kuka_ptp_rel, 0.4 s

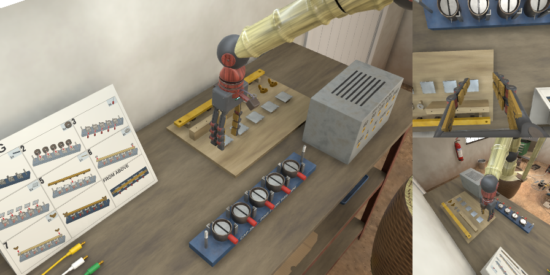R joints -32 25 21 83 -1 49 23, 583 341 940, 3 1 -100, -17 99 1, 60. Torso joints 190. Base. Camera -99 910 1740, 60 -44 -67, -59 -81 0

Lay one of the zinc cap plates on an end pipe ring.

PTP_REL {A1 3.29, A2 4.37, A3 -0.50, A4 -3.88, A5 1.14, A6 1.35, A7 -4.19}
